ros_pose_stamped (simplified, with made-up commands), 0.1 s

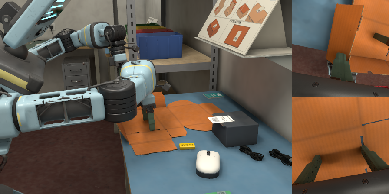R 580 -2 16, 10 0 -99, -4 -100 0, 89. L 529 203 125, 7 -18 -98, -5 -98 17, 0. Base. Camera 291 -1000 474, 26 91 -32, 96 -28 -3
right_pose: {position: {x: 0.5803, y: -0.0016, z: 0.0158}, orientation: {x: 0.998, y: -0.022, z: 0.052, w: 0.001}}
right_gripper: {position: 0.0888}
left_pose: {position: {x: 0.5289, y: 0.2025, z: 0.1253}, orientation: {x: 0.995, y: -0.021, z: 0.038, w: 0.089}}
left_gripper: {position: 0.0000}
base: {forward: 0.0000, left: 0.0000, turn_left: 0.000}

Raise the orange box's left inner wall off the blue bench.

right_pose: {position: {x: 0.5804, y: -0.0015, z: 0.0088}, orientation: {x: 0.998, y: -0.024, z: 0.051, w: -0.004}}
right_gripper: {position: 0.0890}
left_pose: {position: {x: 0.5262, y: 0.1641, z: 0.1200}, orientation: {x: 0.991, y: -0.021, z: 0.034, w: 0.127}}
base: {forward: 0.0000, left: 0.0001, turn_left: 0.000}
